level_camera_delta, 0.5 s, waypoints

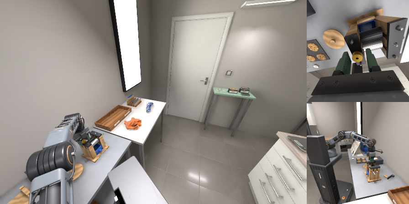R -489 588 495, 0 100 0, 46 0 89, 42. Base. Head -130 29. Camera 772, 0 49 87, 100 0 0

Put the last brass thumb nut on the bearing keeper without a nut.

R480470479501496505504 B500500500
